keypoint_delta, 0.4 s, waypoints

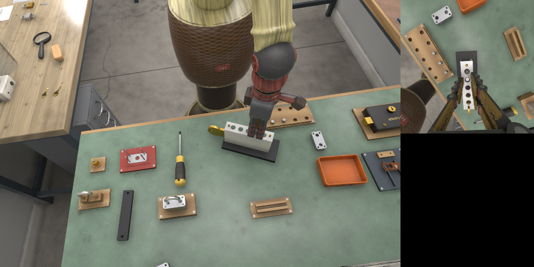R 113 640 366, -1 100 0, -33 0 -94, 19. Base. Camera 753, -8 87 49, 100 9 0

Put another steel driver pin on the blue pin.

R505478503501500506499500496 B500500500
